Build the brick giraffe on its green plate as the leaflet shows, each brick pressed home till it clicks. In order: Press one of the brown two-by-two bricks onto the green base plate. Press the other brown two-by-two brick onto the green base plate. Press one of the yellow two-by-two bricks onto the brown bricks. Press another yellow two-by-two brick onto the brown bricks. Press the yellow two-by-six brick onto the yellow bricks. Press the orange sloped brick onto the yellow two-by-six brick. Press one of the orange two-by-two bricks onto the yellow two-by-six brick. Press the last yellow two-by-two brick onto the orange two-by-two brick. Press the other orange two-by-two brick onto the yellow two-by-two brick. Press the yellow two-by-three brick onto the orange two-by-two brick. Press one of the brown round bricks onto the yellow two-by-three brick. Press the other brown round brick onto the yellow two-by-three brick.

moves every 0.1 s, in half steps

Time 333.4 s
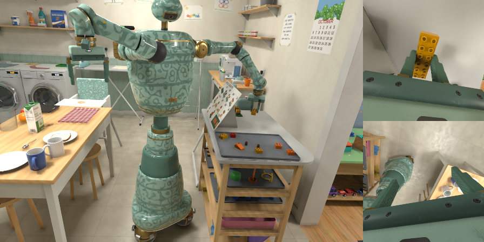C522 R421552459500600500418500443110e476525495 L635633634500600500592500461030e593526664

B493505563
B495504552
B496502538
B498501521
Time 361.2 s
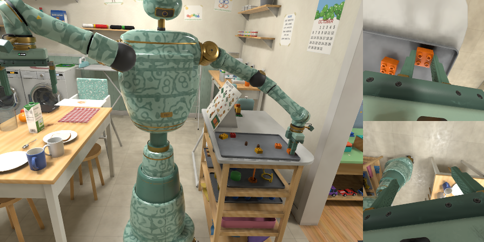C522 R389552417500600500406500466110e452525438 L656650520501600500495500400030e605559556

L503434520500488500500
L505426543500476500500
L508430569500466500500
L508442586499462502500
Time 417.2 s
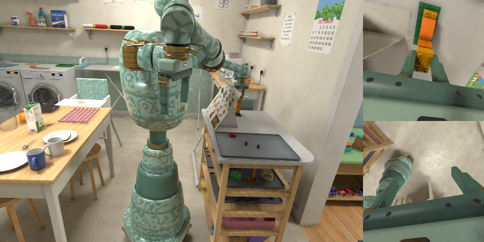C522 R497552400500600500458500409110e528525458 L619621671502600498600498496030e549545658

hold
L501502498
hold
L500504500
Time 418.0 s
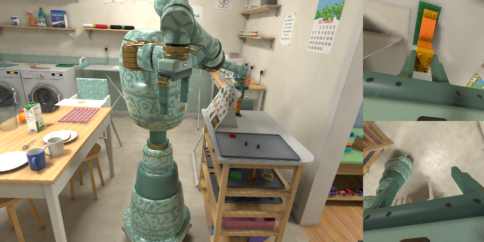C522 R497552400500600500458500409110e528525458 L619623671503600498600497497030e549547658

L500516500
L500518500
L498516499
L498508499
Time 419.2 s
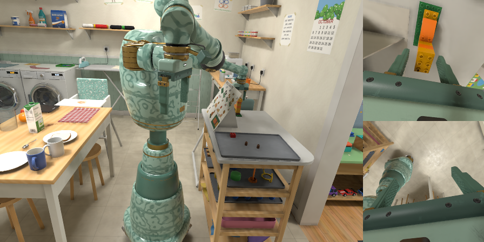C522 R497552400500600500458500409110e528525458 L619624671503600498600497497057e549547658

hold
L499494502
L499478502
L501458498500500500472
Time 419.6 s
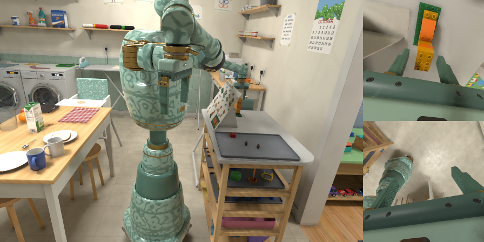C522 R497552400500600500458500409110e528525458 L619622671502600498600497497057e549546658

L502440490500504500500
L505434476500510500500
L511460442500512500500
L517496410499512502500
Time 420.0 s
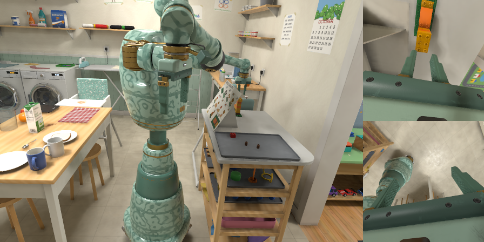C522 R497552400500600500457500409110e528525458 L620611663502600498600497491029e548539660

L518518394499512502500
L519520392500514500500
L517516391500514500500
L517514391500512500500
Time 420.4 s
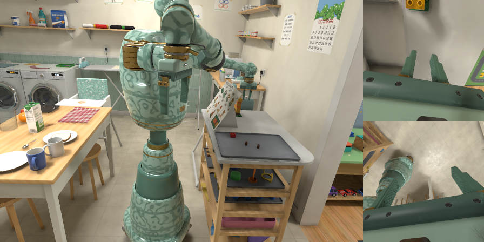C522 R497552400500600500458500409110e528525458 L623614643502600498598498482029e552547656

L515514392500512500500
L514514390500514500500
L513510392500514500500
L511508391500512500500
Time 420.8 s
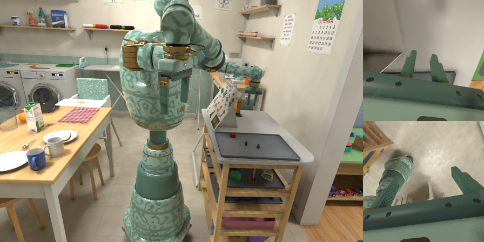C522 R497552400500600500458500409110e528525458 L627617618501600498596498472029e558555648

L507506390500512500500
L505504389500514500500
L503502390500514500500
L499498389500512500500
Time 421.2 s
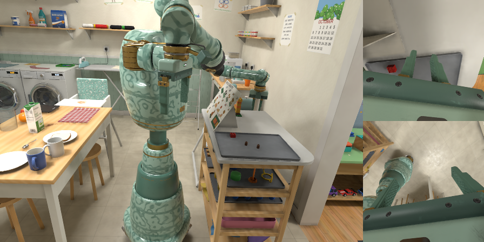C522 R497552400500600500458500409110e528525458 L627618595501600498593499463029e564561636

L493496388500512500500
L486496390500514500500
L478498394500514500500
L469500394500512500500
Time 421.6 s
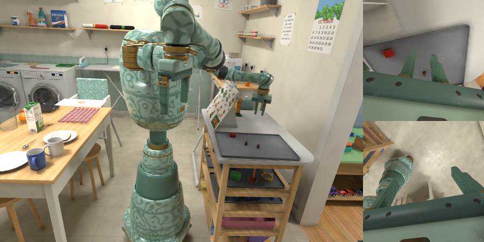C522 R497552400500600500458500409110e528525458 L625617575501600499589499455029e570564624

L456508400499512502500
L447518408499514502500
L440534416500514500500
L436548425500512500500
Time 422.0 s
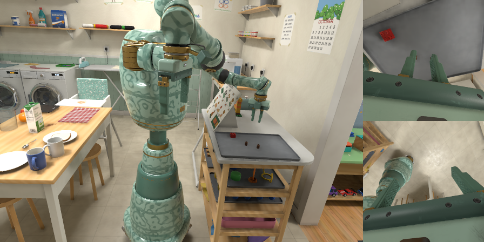C522 R497552400500600500458500409110e528525458 L612622553500600499584499446029e571568614

L438560436500512500500
L445562447500514500500
L455560460500514500500
L466554470500512500500
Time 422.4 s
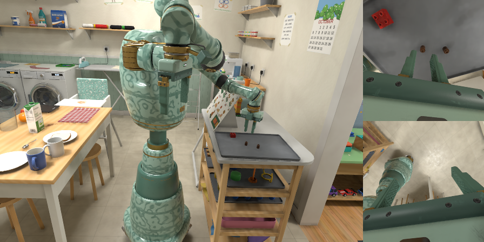C522 R497552400500600500458500409110e528525458 L602635543500600500579500439029e567576608

L480542480500512500500
L487532489500512500500
L493516495500508500500
hold
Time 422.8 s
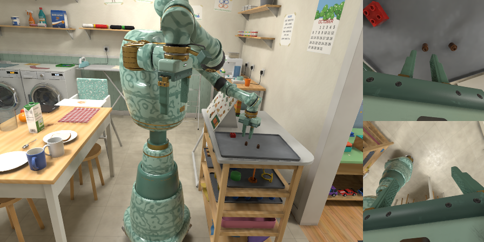C522 R497552400500600500458500409110e528525458 L599640541500600500575500433029e565579605

L500498500
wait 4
L502498501
hold
hold
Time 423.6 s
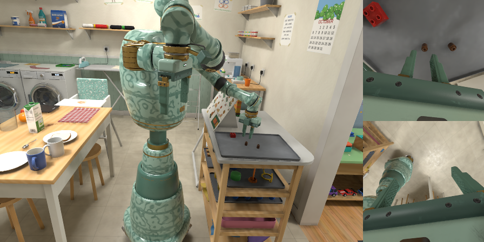C522 R497552400500600500458500409110e528525458 L600640541500600500575500434029e565579605

hold
L502510501500486500500
L504522501500472500500
L504528501500466500500
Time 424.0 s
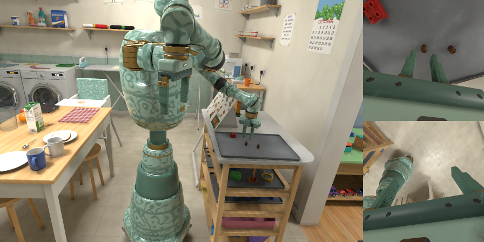C522 R497552400500600500458500409110e528525458 L600641541500600500579500439029e565580604

L502528501500466500500
L500530500501468498500
L500530500501474498500
L499526502500486500500
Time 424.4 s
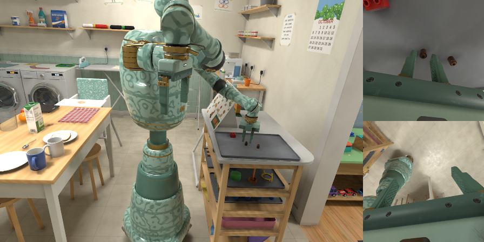C522 R497552400500600500458500409110e528525458 L601648541500600500592500460029e563582602

L499520502
L499510502
L498504499
hold
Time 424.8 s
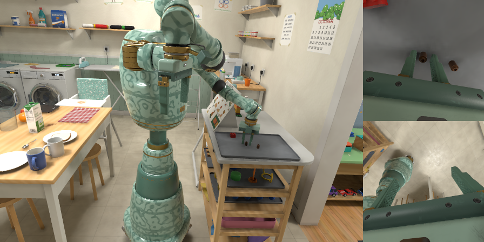C522 R497552400500600500458500409110e528525458 L601651541500600500593500462029e563582601

L500500500501500498470
hold
L499498502
hold
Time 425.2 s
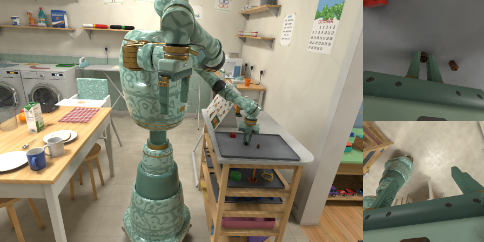C522 R497552400500600500458500409110e528525458 L601651541500600500593500462014e562583601

hold
hold
L500480500
L502458501
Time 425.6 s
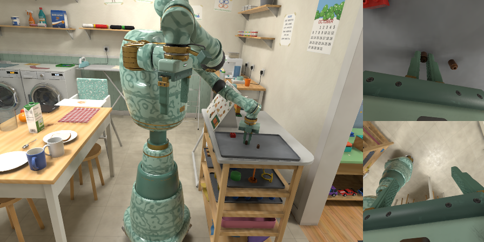C522 R497552400500600500458500409110e528525458 L601650541500600500593500462014e563582602

L506430502500504500500
L514412509500508500500
L531408526499512502500
L546416543499514502500e522464527
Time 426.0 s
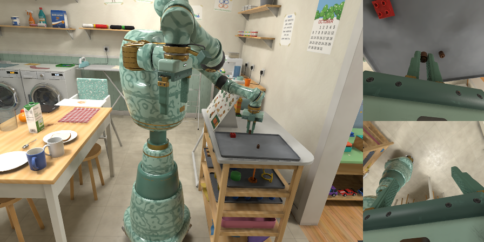C522 R497552400500600500458500409110e528525458 L605632544501600500590499456014e567576607

L557426560499514502500
L558438569500514500500
L556446579500514500500
L552452584500514500500
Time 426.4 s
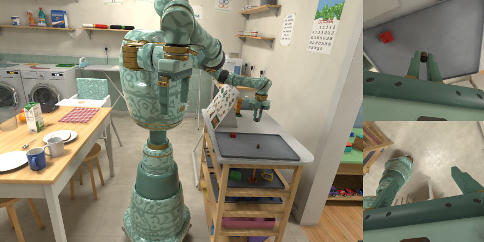C522 R497552400500600500458500409110e528525458 L617619559500600499585499447014e570569614

L545456592502512501500
L539460596502512501500
L530466601500514500500
L523470603500514500500
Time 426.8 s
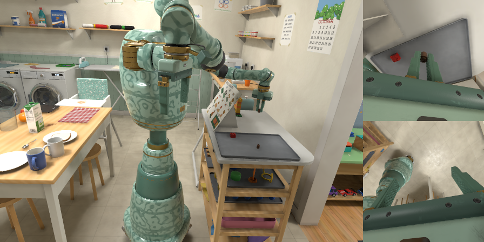C522 R497552400500600500458500409110e527525458 L625612579500600500579500439014e570562625

L516472606500514500500
L509474608500514500500
L502478610502514501500
L494482609501514503500
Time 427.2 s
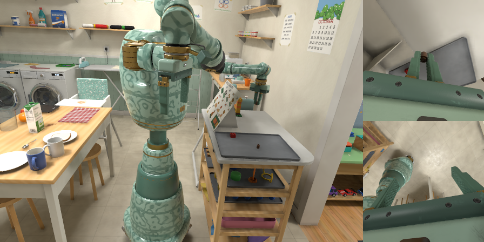C522 R497552400500600500458500409110e528525458 L627608599500600500574499432014e565557638

L489484605500514500500
L484484599500514500500
L482488587500514500500e465478547
L482490570499514502500
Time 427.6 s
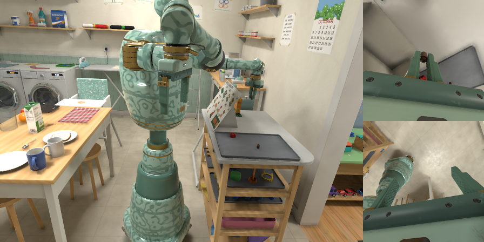C522 R497552400500600500458500409110e528525458 L625605619500600499566499425014e558551649

L486494555502514501500
L490494539502512501500
L492498521
L496498505500502500500
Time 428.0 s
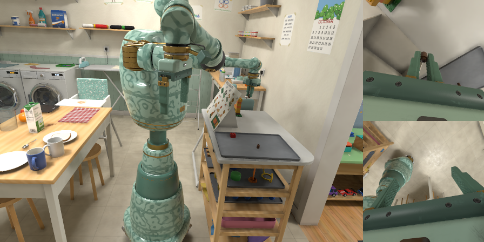C522 R497552400500600500458500409110e528525458 L622604628500600500560500420014e554548653

L500500500
hold
hold
B497504495
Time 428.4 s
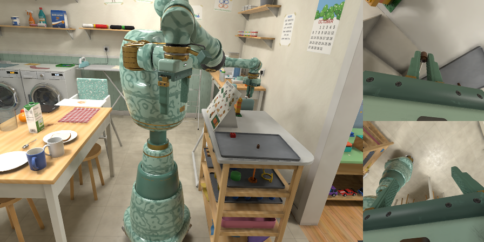C522 R497552400500600500457500409110e528525458 L623604628500600500560500420014e554548653

B493512485
B489521474
L498500506 B485528466
B483532460
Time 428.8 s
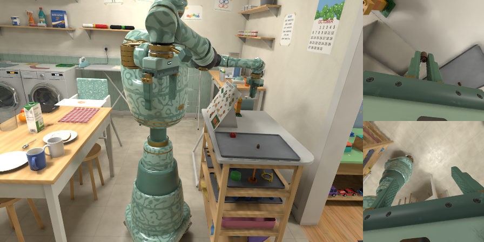C522 R485552409500600500450500413110e521525464 L628604626500600500554500416014e561548657

B482534457
B482533458
B484530462
B487524469
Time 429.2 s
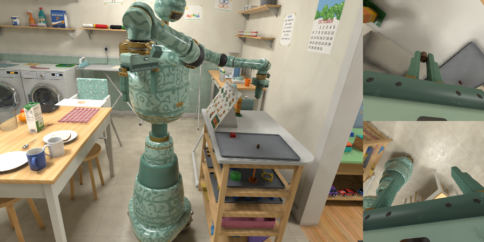C522 R470552422500600500442500419110e511525473 L635604623500600500544500410014e573548660

B491516480
B496507491
hold
hold
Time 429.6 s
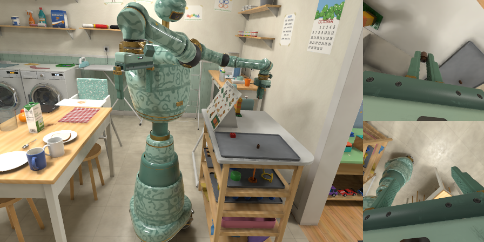C522 R466552426500600500439500421110e508525477 L638604621500600500541500409014e577548661

hold
hold
L492502521500508500500
L483504541500516500500
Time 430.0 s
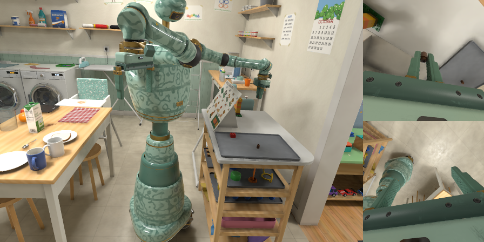C522 R466552426500600500439500421110e508525477 L637605624500600500538500407014e576548662

L471506566500520500500
L461510586499520502500
L459512598497520501500
L458516600498522499500
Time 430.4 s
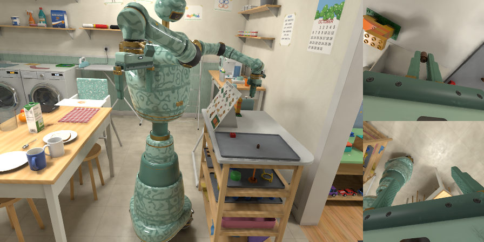C522 R466552426500600500439500421110e508525477 L629608642500600500524500403014e570530673

L458514602498522499500
L456512605500520500500
L458510600500518500500
L463512589500520500500
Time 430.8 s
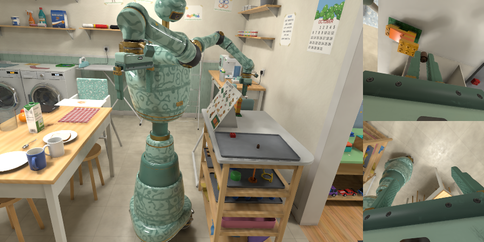C522 R466552426500600500439500421110e508525477 L621611663501600499510499401014e565512674

L470512570500520500500
L476512553500520500500
L483510534500514500500
L490508520502510501500
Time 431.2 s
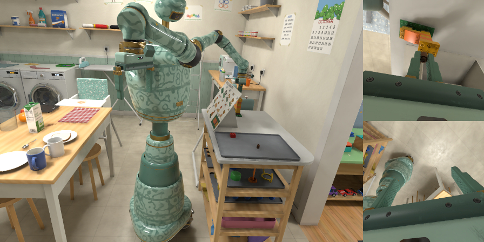C522 R466552426500600500439500421110e508525477 L617613673501600499498499400014e562510676

L496504509
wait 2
L498500499
hold
L497506501498500499500
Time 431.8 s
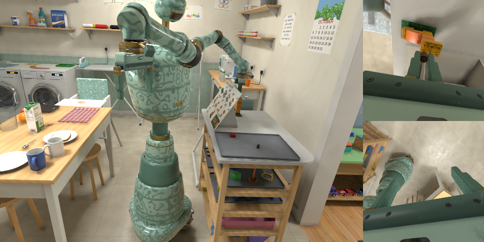C522 R466552426500600500439500421110e508525477 L616614673501600500497500400014e562510676

L497510501496500499500
L497514501
L498516499499500497500
L498516499
